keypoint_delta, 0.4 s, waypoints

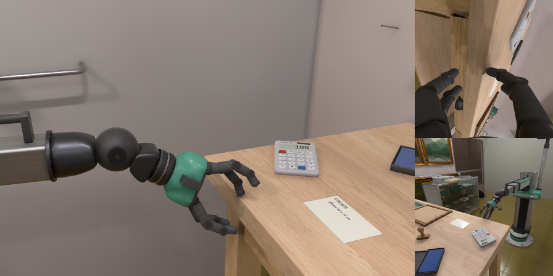R 60 414 660, 85 50 17, 41 -83 38, 50, tips 18 -53 147, 18 13 147, -18 41 147, -18 -52 147. Camera 422, 0 40 92, 100 0 0

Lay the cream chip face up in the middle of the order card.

R500501500507487506494511494t500515500i500499500m500500500r500508500
